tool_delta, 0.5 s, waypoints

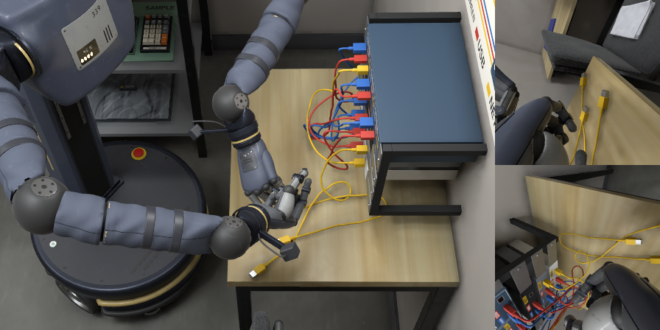R 75 1196 751, 51 -13 85, 24 97 1, 9, tips 15 29 123, 16 63 124, 6 43 73, -10 40 65, -21 40 59. L 16 1334 800, 50 87 -1, 4 -1 100, 16, tips 17 -25 107, 17 -68 108, 6 -43 74, -10 -40 66, -22 -39 59. Camera 1394, -2 84 55, 100 3 0

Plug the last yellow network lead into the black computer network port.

R520472457504468485506t499496501i499505500m500500501r500500501l500499501 L478422530501500500501t500500500i500500500m500500500r500500500l500500500
